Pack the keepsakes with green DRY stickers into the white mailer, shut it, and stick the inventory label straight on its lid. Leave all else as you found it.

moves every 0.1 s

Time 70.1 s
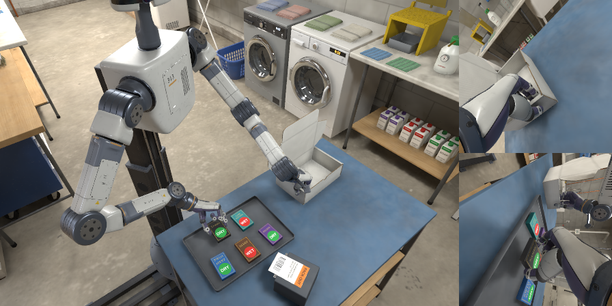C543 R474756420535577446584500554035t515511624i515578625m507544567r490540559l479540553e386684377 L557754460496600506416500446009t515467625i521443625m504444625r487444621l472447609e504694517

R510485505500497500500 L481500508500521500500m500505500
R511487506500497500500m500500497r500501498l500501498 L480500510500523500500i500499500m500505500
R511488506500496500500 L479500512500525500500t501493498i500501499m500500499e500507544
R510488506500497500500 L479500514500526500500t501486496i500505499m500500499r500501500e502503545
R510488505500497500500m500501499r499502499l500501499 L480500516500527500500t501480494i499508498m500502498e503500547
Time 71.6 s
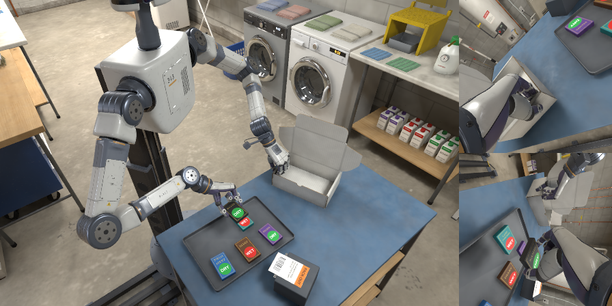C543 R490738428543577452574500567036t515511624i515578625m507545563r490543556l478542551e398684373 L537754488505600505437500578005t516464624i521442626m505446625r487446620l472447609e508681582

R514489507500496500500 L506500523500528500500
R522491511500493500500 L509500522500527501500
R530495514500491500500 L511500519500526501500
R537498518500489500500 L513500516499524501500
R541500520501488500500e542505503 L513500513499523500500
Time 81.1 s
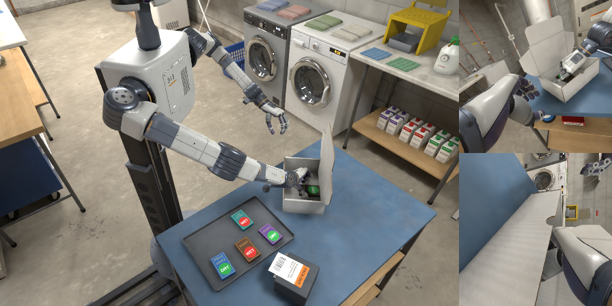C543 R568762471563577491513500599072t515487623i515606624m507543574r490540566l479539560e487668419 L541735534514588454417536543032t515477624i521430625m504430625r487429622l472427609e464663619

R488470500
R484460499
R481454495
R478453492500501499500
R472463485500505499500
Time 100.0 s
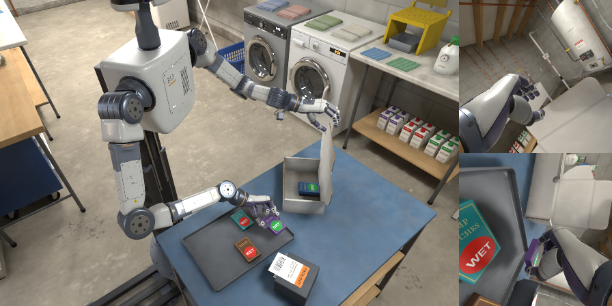C543 R525751424550564442576500565030t515517624i515580625m507544566r490540559l479540553e415701392 L581686480562576481427565522032t515477624i521430625m504430625r487429622l472427609e503694568

R520457527500488500500e528488484 L505498496500498496500
R522462531500486501500m500500497r500501498l500501498
R525472535500485501500
R529483539500483500500
R532494543501481500500m500501499r500501499l500501500
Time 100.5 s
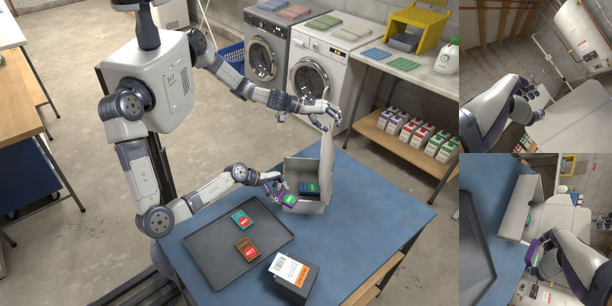C543 R538737441563564456556501583031t515517624i515580625m507544563r490541557l478541551e432696388 L582686479564575482428566521032t515477624i521430625m504430625r487429622l472427609e503695566

R533500544500480500500
R533502545500480500500
R533502545500480500500
R533502543501480500500
R530502540501482500500
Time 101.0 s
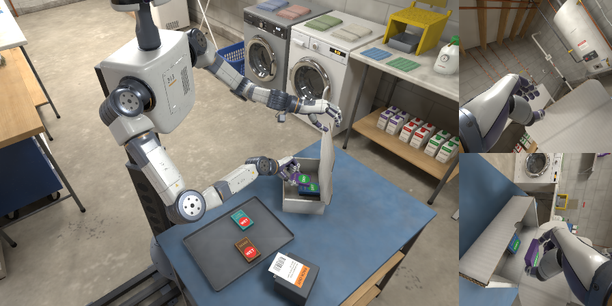C543 R555738464574564480525501597031t515517624i515580625m507545563r490542556l478542551e456689393 L582686479564575482428566521032t515477624i521430625m504430625r487429622l472427609e503695566

R524501531501486500500
R516501521500490500500
R507501509
R502500503
R499500500
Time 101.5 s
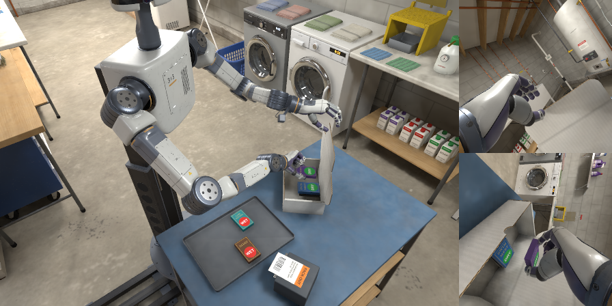C543 R561738472576564489514501599031t515517624i515580625m507545563r490542556l478542551e468681397 L582686479564575482428566521032t515477624i521430625m504430625r487429622l472427609e503695566

hold
hold
hold
R502505499 L500504500
R505512498 L500509499499501499500
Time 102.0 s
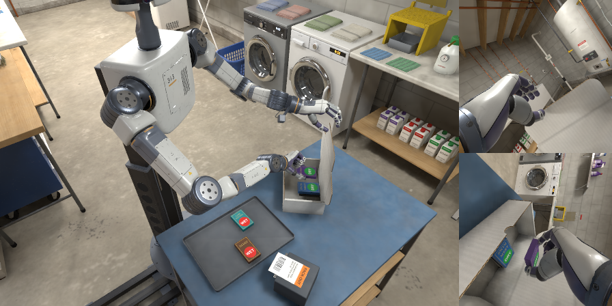C543 R561739472576564489514500599031t515517624i515580625m507545563r490542556l478542551e468681398 L582687479564575482428566521032t515477624i521430625m504430625r487429622l472427609e503695566

R509522498 L500517499
R512528498501500500500 L500521499
R512531497 L500523500
R510528497 L500522500
R507523498 L500518500
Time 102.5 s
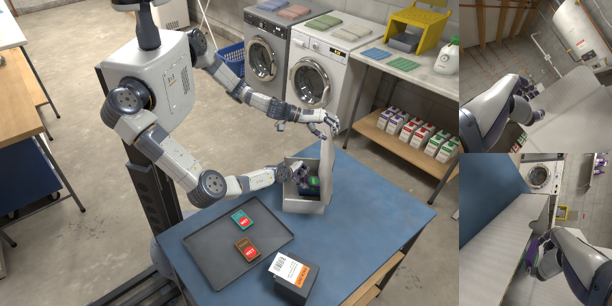C543 R567753471576564489514500599031t515517624i515580625m507545563r490542556l478542551e471683405 L583697479564574481429567521032t515477624i521430625m504430625r487429622l472427609e498698566

R504518499 L499511499
R503513500 L500506500
R502508500 L500502500e502498502
hold
R500501500
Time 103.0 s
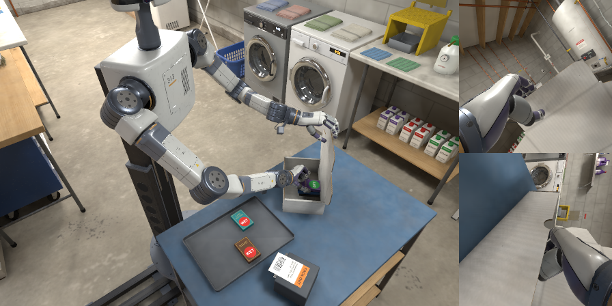C543 R568758471576564489514500599031t515517624i515580625m507545563r490542556l478542551e472684409 L583699479564574481429567521032t515477624i521430625m504430625r487429622l472427609e497698567

hold
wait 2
Rt500509499i501491499 L499500500t500495500i500505500m500505500r500505500l500505500
Rt501500500i500499500 L499500500500500499500
R500498500t500498500i500502500 L497500500500500498500t500495500i500505500m500505500r500505500l500505500
R499495499t500496500i500504500 L496500500499500497500t499496500i500505500m500505500r500505500l500506500
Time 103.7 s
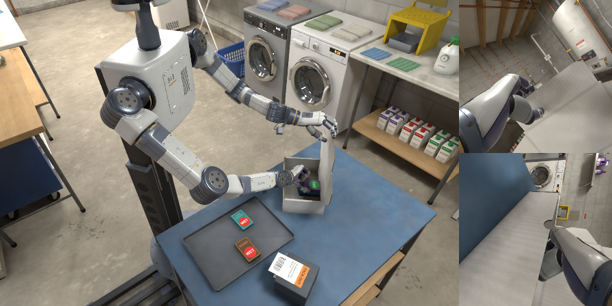C543 R568757471576564489514500599034t516515625i515581625m507545563r490542556l478542551e472684409 L582699479565573481430568521023t516472624i521434625m504434625r487434622l472432610e497698567

R497487499t499488500i500510500m500499503r500499502l500499501 L496500500499500497500t499496500i500505500m500505500r500505500l500506500
R493479498501501500500t499476499i500522499m500499506r500497503l500500503 L496501500499500497500t500496500i500506500m500505500r500505500l500506500
R486469497504502501500r500499506l500499504 L496501500499500497500t500496500i500499500m500506500r500505500l500506500
R480464492507504501500t500486499m500500506r500499504 L496501501499500497500t500498500i500499500m500505500r500505500l500506500
R476461484512506501500m500500506r500500503l501498505 L496501500499500497500t500501500m500506500r500505500l501506500
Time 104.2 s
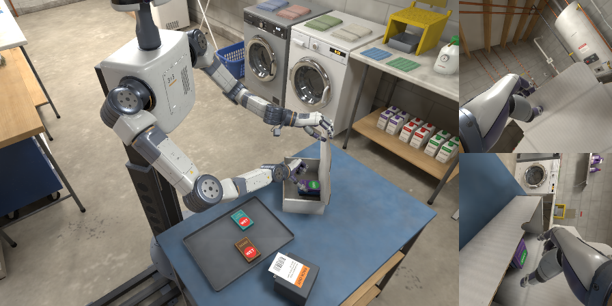C543 R564748470575565490516497599067t515492624i515604624m507544568r490540561l478541554e467684399 L580699479569570479433572519013t515468625i521438626m504442626r487441622l472440610e494700567

R475464477515508501500r500500502l501498503 L495501500499500496500m500506500r500505500l501501499
R477471470519510501500i500501500r500500502l501499503 L494503501498500492500m500506500r500505500
R481478466521511502500m500500501r500500502 L493505502497500488500t501489497i500506498m500501498r500503500l501502499
R482482462523512502500r500500502l500500502 L492507502495499484500t502480494i499510497m500502498l500501500
R483483462523513502500r500500502l500500501 L491509502494499482500t503473490i499514495m500503497e474512496
